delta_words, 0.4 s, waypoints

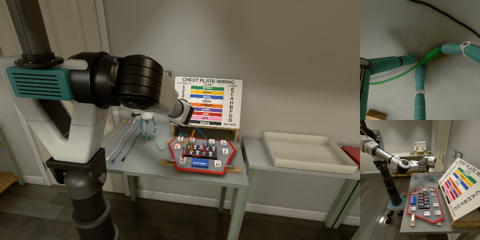R -194 684 1075, -2 100 2, 21 -2 98, 30, tips 0 -12 200, 37 21 199, -8 5 200. Base. Camera 1549, 1 46 89, 100 -2 0

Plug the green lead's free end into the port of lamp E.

R left 3 up 3 away 3 tipaway 4 tipleft 5 close 7t500504499i498499499m503499499 B500500500
